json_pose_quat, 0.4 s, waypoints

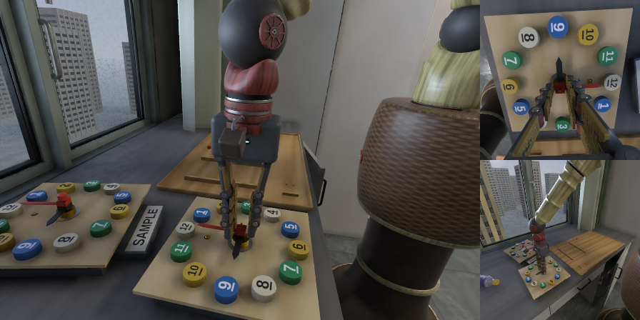R 410 530 84, -1 0 -100, 98 20 -1, 22. Base. Camera 300 835 334, 34 -86 -39, -92 -38 5
{"arm": {"position": [0.410, 0.530, 0.084], "rotation": [0.002, -0.631, -0.776, 0.003], "gripper": 0.022}, "base": [0.000, 0.000, 0.000]}

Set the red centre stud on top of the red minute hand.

{"arm": {"position": [0.417, 0.519, 0.114], "rotation": [0.003, -0.631, -0.776, 0.002]}}
